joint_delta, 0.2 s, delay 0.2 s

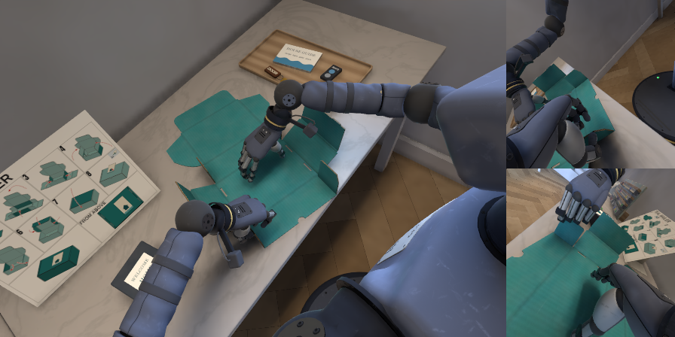R joints 52 21 -61 82 78 -68 -44, 522 6 47, -1 1 -100, 0 100 1, 96, tips 15 -12 123, 21 104 125, 4 106 126, -12 107 122, -27 101 104. L joints 40 57 -59 122 84 -62 -38, 373 140 71, 0 0 -100, 0 100 0, 13, tips 18 -27 106, 17 -66 108, 7 -44 74, -10 -41 66, -21 -39 59. Torso joints 685. Base. Camera 88 238 811, 50 -22 -84, -58 -81 -13

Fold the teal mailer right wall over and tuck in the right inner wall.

R477484491455488527462500t500500500i500502500m500500500r500500500l499503498 L481492490476488518476501t500500500i500500500m500500500l500500500 B500500500
